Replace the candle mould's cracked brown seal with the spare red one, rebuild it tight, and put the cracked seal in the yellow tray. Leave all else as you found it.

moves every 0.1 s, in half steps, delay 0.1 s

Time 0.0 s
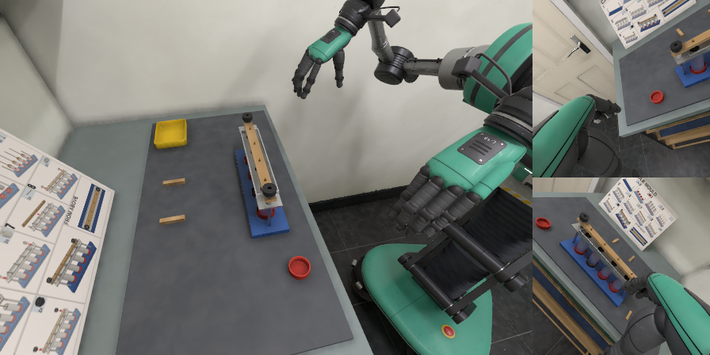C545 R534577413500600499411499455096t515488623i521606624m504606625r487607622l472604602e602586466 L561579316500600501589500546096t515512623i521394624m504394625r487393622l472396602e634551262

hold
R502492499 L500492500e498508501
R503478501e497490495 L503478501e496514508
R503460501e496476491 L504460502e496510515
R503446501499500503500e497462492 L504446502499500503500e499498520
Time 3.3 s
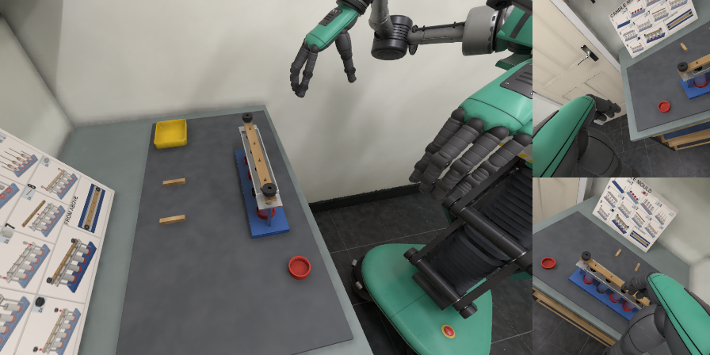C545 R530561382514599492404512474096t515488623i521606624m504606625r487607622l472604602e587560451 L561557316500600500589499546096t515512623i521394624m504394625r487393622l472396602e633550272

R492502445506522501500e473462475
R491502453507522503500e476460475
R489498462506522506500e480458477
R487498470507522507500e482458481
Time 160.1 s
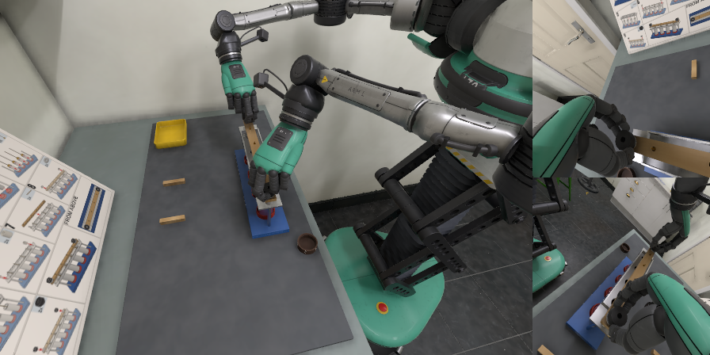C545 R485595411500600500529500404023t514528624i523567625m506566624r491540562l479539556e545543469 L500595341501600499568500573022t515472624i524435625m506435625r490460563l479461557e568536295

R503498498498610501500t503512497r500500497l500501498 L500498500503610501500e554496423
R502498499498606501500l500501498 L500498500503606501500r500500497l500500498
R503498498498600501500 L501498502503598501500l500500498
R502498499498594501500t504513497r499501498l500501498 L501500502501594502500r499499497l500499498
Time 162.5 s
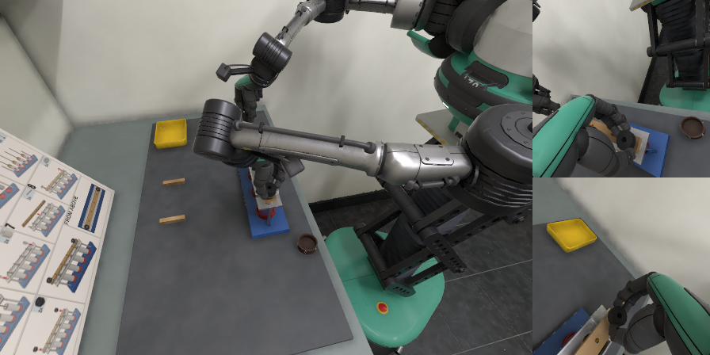C545 R485596410499600499452501588024t515528624i524568625m506567625r490543556l478542551e541539461 L500595341500600501449501414023t516474624i524435626m506436625r490457556l478458550e564546305

R500498500500434500500t500498500i500502500m500502500 L500498500497434499500t500501500i499498500m500498500e537502415
R501498502500406500500t500498500i500502500m500503500 L502500499497406499500t500501500i500497500m500497500
R502498503500392500500t500495500i500505500m500505500r500499501l500500501 L503500498500390500500t500504500i500494500m500494500r500501501l500500501
R502496503500388500500t500495500i500503500r500498504l500498504e557498585 L504500499501386502500t500504500m500494500r500502504l500501503e567488402
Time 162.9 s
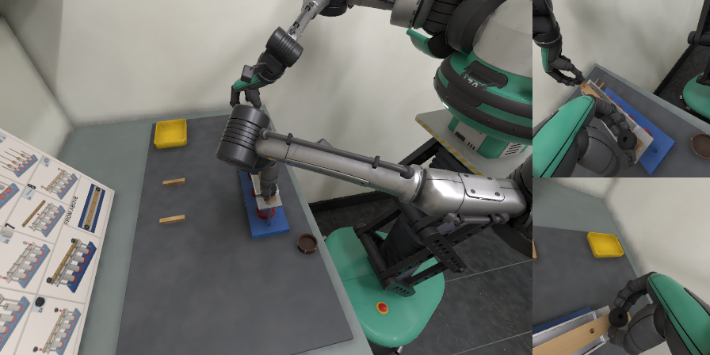C545 R485595410500600499416500554030t515525624i524570626m506570625r490543556l478542551e545537470 L500595341501600499496499400029t516477624i524432625m506433625r490457556l478458550e570546291

R501498502498392501500m500502500l500499503 L503500501501390502500t499502500i500496500r500501503l501503504
R499498503498396501500r500498506l501498505 L503500501501396502500r500502506l500501504
R499500503498402501500r500500504l500500503 L500500500501402502500r500501504l500501502
R499500503498406501500r500500504l500500503 L500500500500408500500m501499501r500500504l500500502
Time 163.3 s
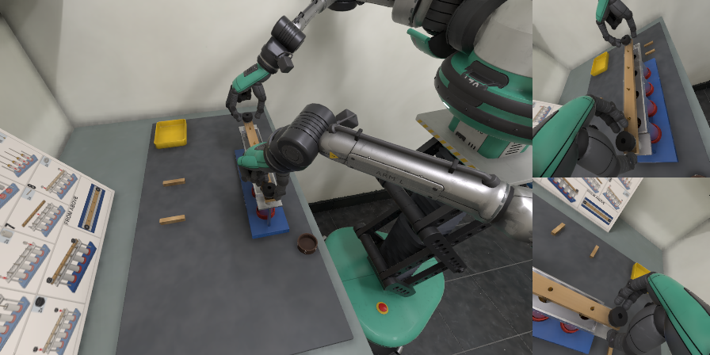C545 R485595410500600500401500484037t514521624i524573626m506573625r490541562l478540556e555537484 L500595341501600500565499424037t515480624i524427625m506428625r490459561l478460555e582543276

R498500501498408501500r500500502l500500502 L500500500500410500500r500500502
R498500501498410501500r500499503e507500507 L502500499498410501500r500500502l501500502
R498500501498410501500r500500502 L499500498498408501500r500500502
R498500501500406500500r500500501l501500501 L499498498498406501500r500500502l500500502
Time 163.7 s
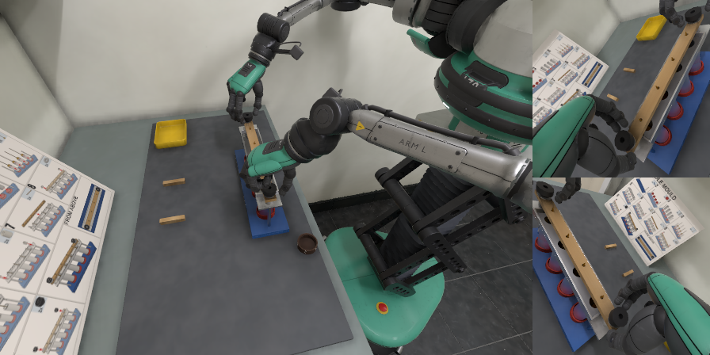C545 R485595410499600500430499429037t514521624i524573626m506573625r490540565l478540558e560538489 L500595341501600501597499476037t515480624i524427625m507427626r490459564l479461557e584537274

R497500499499404498500e469530468 L499500498498402501500l500500502
R497500499499398498500 L500498500497398499500
R499500498499392498500l500499501 L499500498497392499500e443496577
R499498498500388500500 L499500498497388499500
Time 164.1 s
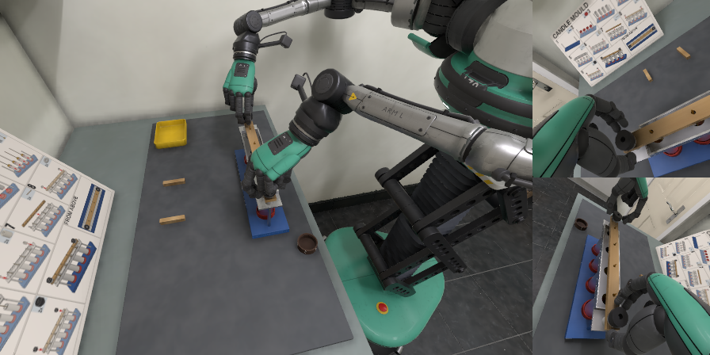C545 R485595411499600500489499401037t514521624i524573626m506573625r490541566l479540559e554542483 L500595341500600501591499542037t515480624i524427625m507427626r490459566l479461559e576536282

R499498498500386500500 L501500497497386499500
R500500500500394500500 L504500499498394497500e455512590
R501500497502414499500e456492402 L503500501498412497500
R500498500502440499500 L503500501498440497500
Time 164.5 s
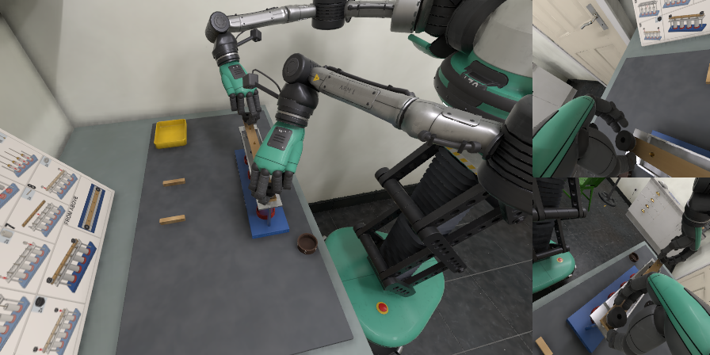C545 R485595410499600498559499420037t514521624i524573626m506573625r490540566l479539560e543545465 L500595341500600501539499592037t515480624i524427625m507427626r490459566l479461559e567537298

R500496500502470499500 L504500499499470498500
L504498499
hold
R503500501503500501500
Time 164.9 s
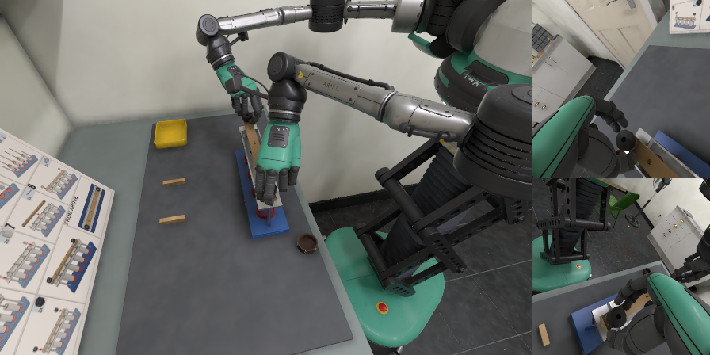C545 R485595410500600498574499432037t514521624i524573626m506573625r490540566l479539560e540544456 L500595341500600500520500598037t515480624i524427625m507427626r490459566l479461559e564539305

L500500500
R500500500
hold
hold
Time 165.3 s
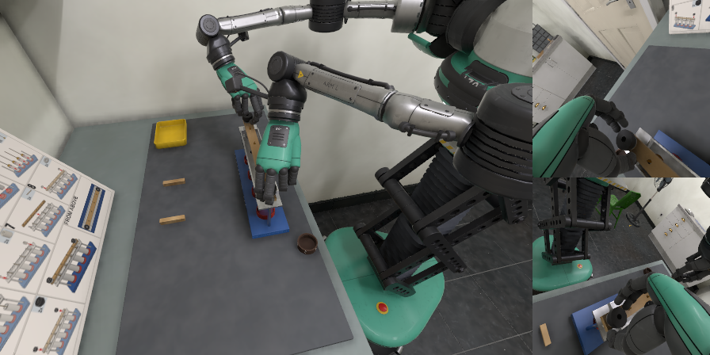C545 R485595410499600499574500432037t514521624i524573626m506573625r490540566l479539560e540544456 L500595341501600500520500598037t515480624i524427625m507427626r490459566l479461559e564538305

Rt501501500i500497500m500498500 Lt500498500i500503500m500503500
R500500500500502500500t501507500i500492500m500493500 L500500500500502500500t500492500i500508500m500509500
R500500500500504500500t500511500i500489500m500489500 Lt500494500i500506500m500506500
R500500500500506500500t500503500i500498500m500499500 L500498500500506500500t500494499i500503499m500503499r500500499
R502498499500518500500t500506499i499497499m500499499r500500498l500501498 L500498500500520500500t501490498i499504499m499504498r500500497l500500498
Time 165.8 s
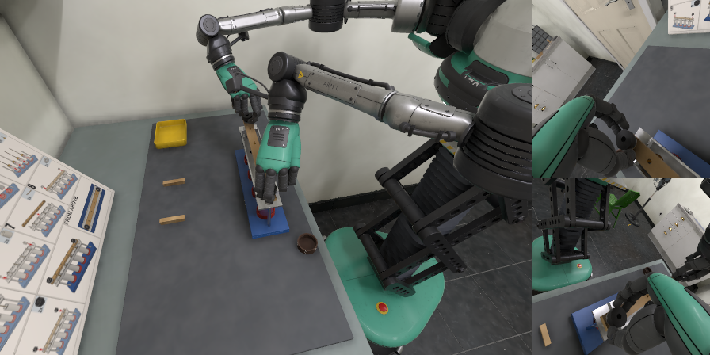C545 R485596410500600499573500432025t515526624i524566626m506566625r490540566l479539560e540544456 L500595341501600500521500598026t515475625i524433626m507433626r490459566l479461559e564539305

R501500502500538500500t501511497i499495498m500497498r500500497l501500497 L500498500500538500500t501486496i499506498m499507497l501500497
R503500501500568500500l501501497e531498578 L500498500500568500500r500500497
R503498501500594500500m500496499r500500497l501501497 L500498500500594500500t500486497i500507499r500500497l501499498
R503498501498610501500i499494498r500500497 L502498499501608502500t500487497l500500498e548482410
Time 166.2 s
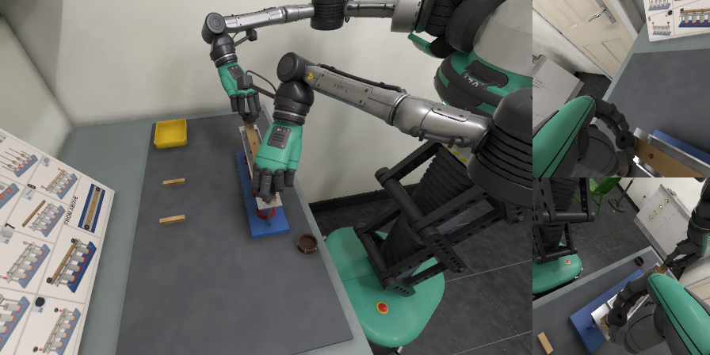C545 R485596410499600500553500416023t514528624i524566625m506566624r490540563l479539557e543544464 L500596341501600500545500589023t515473624i523434625m506434625r490459563l479461557e566537299

R502498499498614501500t503511498m500496499r500500497l500500498 L500498500501612502500i499506499r500500497l500500498
R502498499498610501500t504513497i499493498m500495498r500500497l500500498e561480580 L500500500502610499500l500500498
R502498499497606499500l500500498 L500500500502606499500r500500497l500499498
R503498501497600499500r500501497l500501498 L500498500503598501500
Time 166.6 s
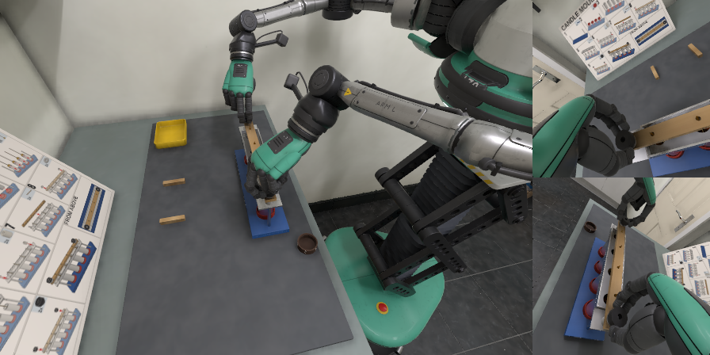C545 R485595411500600500481500402022t514528624i524565625m506565624r490540560l479540554e554542483 L500596341501600499594499534023t515473624i523435625m506434625r490459560l479460554e576535283

R503498501498594501500l500501498 L500500500503594501500r499499498l500499498
R502498499499590503500 L500500500502590499500e525500473
R502498499501590502500m500494498r499501499l500501499 L500500500502590499500
R502496499500592500500 L498500501503590501500r500499499l500499499
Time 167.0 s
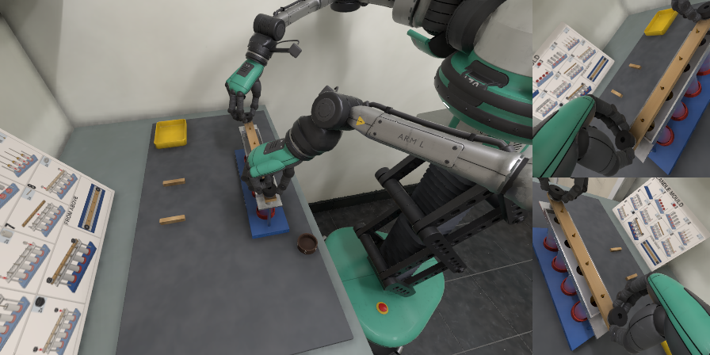C545 R485595411500600499425499434022t514528624i524565625m506566624r491541557l479541552e560539489 L500596341501600499595499469023t515473624i523435625m506434625r490459557l478459552e583537275

R501496497500594500500 L498498501503592501500
R501498497501594502500 L498498501503592501500
R501498497501598502500 L499498503502598499500
R501498497503604501500t505512497i499492498r500501499 L499498503502604499500
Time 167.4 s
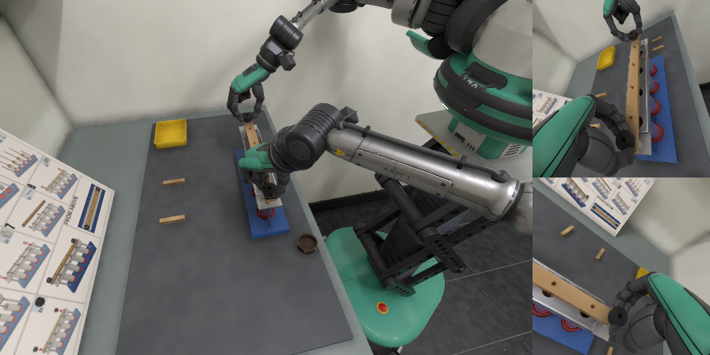C545 R485595410500600498400500491022t514529624i524566625m506566625r490542556l478542551e556539485 L500595341500600499559499419023t515473624i523435625m506435625r490458556l478458551e582542275

R501498497502610499500e442492416 L499498503502612499500
R501498497502614499500 L499498503501614497500
R499496498503606501500e453496411 L502498503501606497500t498486496m500504499r500499499
R499498498503586501500 L502498503501586497500
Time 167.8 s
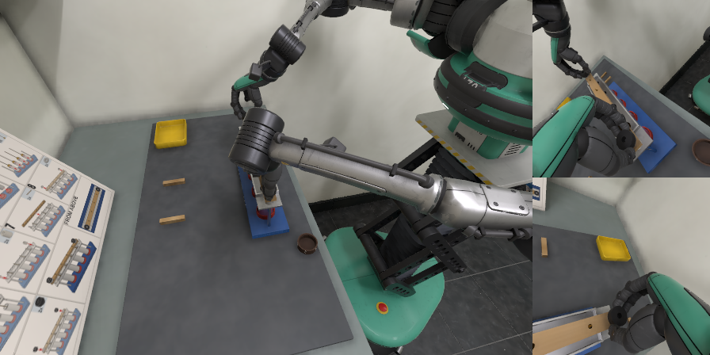C545 R485596410499600498420501560022t515529624i524566625m506566625r490543556l478542551e546538471 L500595341500600500489500401023t516473624i523434625m506435625r490458556l478458551e571547290

R501496497502560499500 L503496505501560497500
R501496497502532499500 L503496505499532498500
hold
hold
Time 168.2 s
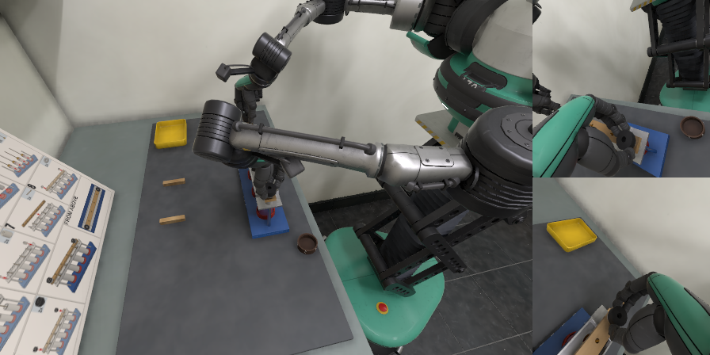C545 R485596410499600499454501589022t515529624i524566625m506566625r490543556l478542551e541539461 L500595341500600501447501415023t515473624i523434625m506435625r490457556l478458551e564546305

R501496497500498500500t504510497i498493498m500495498 L502498503499498498500t499489497i500505498m500503499
R499498498500492500500t502504499i499497499m500498499 L501498504499494498500t500496499i500502499m500501499
R500496500500480500500t500499500i500501500m500501500 L502498503499480498500t500501500i500499500m500499500e508496476
R500496500502464499500t500499500m500501500 L502498503499464498500t500501500i499499500m500499500
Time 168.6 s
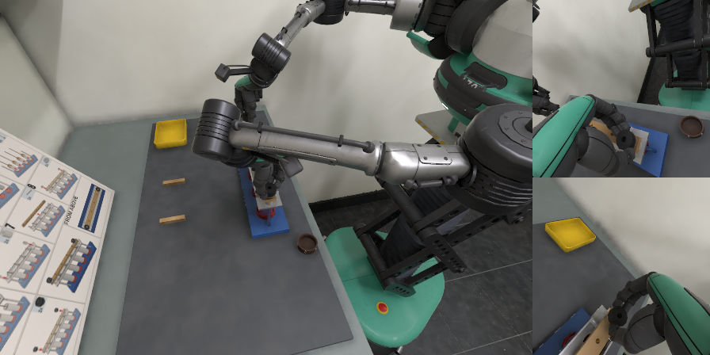C545 R485596410499600499453501588023t515528624i524566625m506566625r490543556l478542551e541539461 L500595341500600500448500415024t516474624i524434625m506435625r490457556l478458551e564546305

R500496500502434499500t500498500i500501500m500502500 L501498502500434500500t499501500i500498500m500498500
R500500500500406500500t500498500i500502500m500502500e536486572 L502502499500406500500t500501500i500497500m500497500
R501500502500390500500t500495500i500505500m500505500r500500501l500500501 L503500498500390500500t500504499i500494500m500494500r500500501l500500501
R504498502500388500500t500495500i500505500m500504500r500499504l501498503 L503498501501386502500t500504500r500502504l500502504e566486405
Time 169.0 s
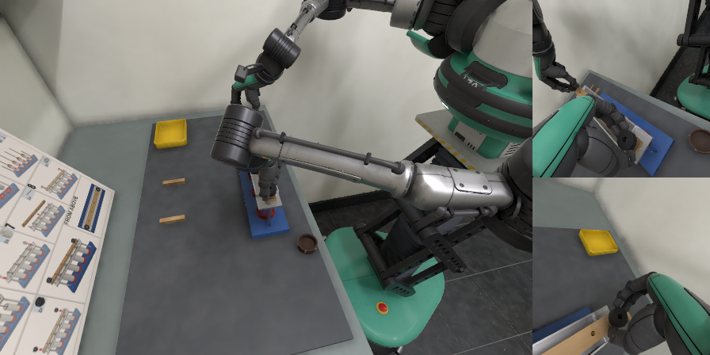C545 R485596410500600499422501562028t515526624i524568625m506569625r490543556l478542551e545538470 L500596341501600499487499401028t515476625i523432625m506433625r490457556l478458551e571547291

R505500504500392500500r500497505l501497504 L501500502501390502500t500502500i500497500m500496500r500503505l500501503
R501498504498396501500r500498506l500499504 L501500502501396502500r500501506l500501504
R498498504498402501500r500500504l500500503 L500498500501402502500r500500503l500500503
R498500501498406501500r500500504l500500503e531500532 L500500500501408502500r500500502l501502504
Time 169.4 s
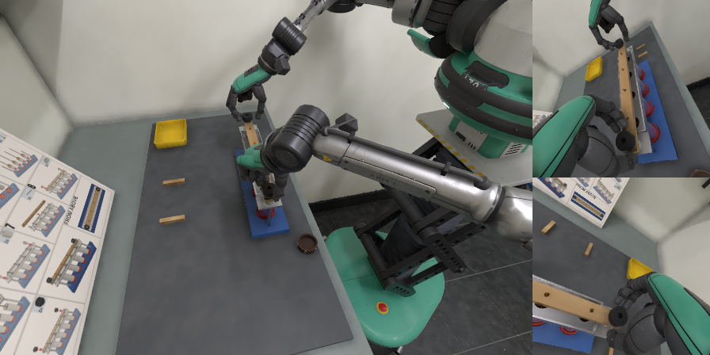C545 R485595410500600500400500492037t515521624i524573625m506573625r490540561l478540555e555538484 L500596341501600499558499419037t515479624i523428625m506427625r490460561l478459554e582542276

R500500500498408501500r500500502 L500498500501410502500r500500502
R498500501498408501500r500500502l500500502 L500500500500408500500l501501503
R497500502497410499500 L500498500500408500500r500500502
R498500501499408498500r500500501l501500501 L500500500498406501500r500500502
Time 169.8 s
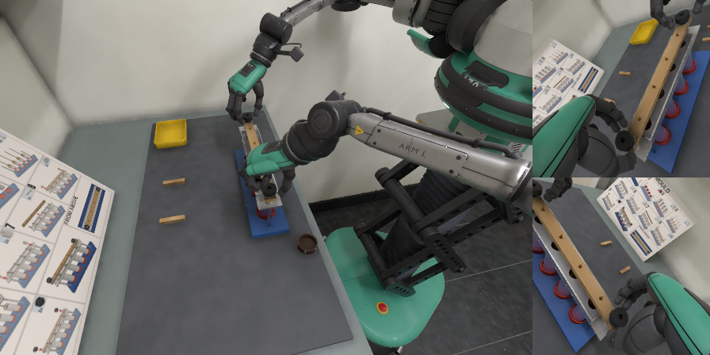C545 R485595410499600500425499434037t515521624i524573625m506573625r490540565l478540558e560539489 L500595341501600500595499468037t515479624i523428625m506427625r490459564l479461559e583537274

R497500499499404498500 L499500498498404501500
R499500498498398501500 L499500498497398499500e451492559
R499500498498392501500 L499500498499392498500
R500500500500388500500e438508414 L500498500497388499500
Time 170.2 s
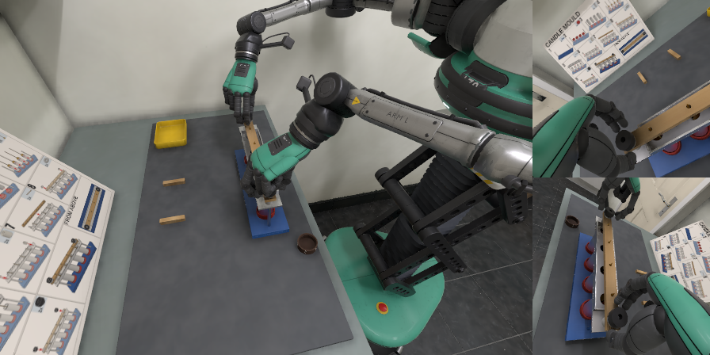C545 R485595410499600500480500402037t515521624i524573625m506573625r490540566l479540559e554542483 L500596341500600501594500533037t515479624i523428625m506427625r490460566l479461560e577536282

R498500501501386497500 L500500500497386499500
R497498499500394500500 L502500499498394497500e455512590
R501500497500414500500 L504502499498412497500
R502498499503440501500 L504498499499438498500
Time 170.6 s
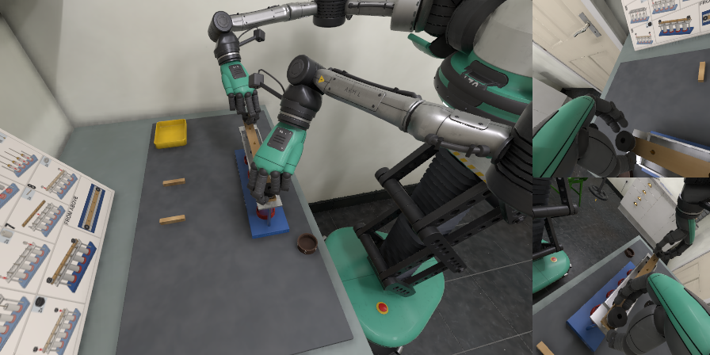C545 R485596410499600498553499415037t515521624i524573625m506573625r490540566l479540559e543544465 L500596341499600501546500589037t515479624i523428625m506427625r490459566l479461560e567537298

R502496499504470499500 L504500502499468498500
L503498501
R501500502502500499500
hold
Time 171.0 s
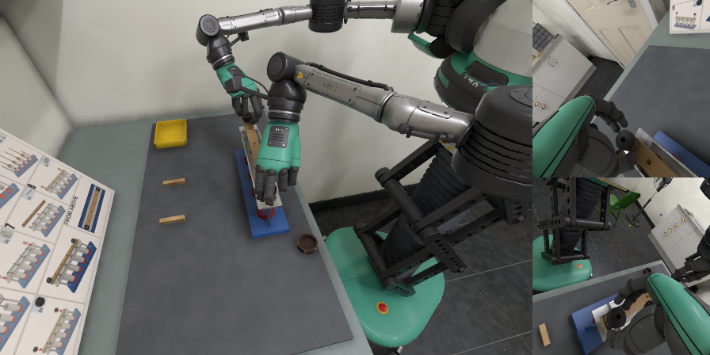C545 R485595410499600499574500432037t515521624i524573625m506573625r490540566l479540559e540544456 L500596341500600500520500598037t515479624i523428625m506427625r490459566l479461560e564539305

R500500500500500500500t500502500i500497500m500499500 Lt500498500i500501500m500502500
Rt500507500i500492500m500493500 L500500500500502500500t500492500i500507500m500507500
Rt500509500i500491500m500492500 Lt500491500i500509500m501509500
R500500500500502500500t501504500i499498500m500498500 L500500500500504500500t500495499i500502500m500502500l500500499
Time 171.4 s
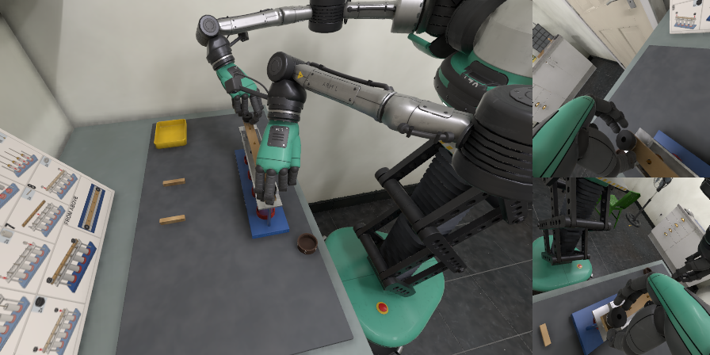C545 R485596410500600499574500432032t515523624i524570626m506570625r490540566l479540559e540544456 L500596341501600500520500598032t515477624i523430625m506430625r490459566l479461560e564539305

R500500500500506500500t501510498i499496499m500497499r500500497l500500498 L500498500500506500500t501490497i500503499m500503498r500500497l500500498
R501500502500516500500t502517495i498493497m500495497 L500498500500518500500t501483495i499506498m500505497l501500497
R503498501500530500500i499492497m500494497r500500497l500500497 L500498500500536500500i499507498m500506498r500500497
R502498499500558500500t503517495i499490497m499493498r500500497e526496567 L501498497500566500500t501484496i499508498m500507498r500500497l501499497e523482444
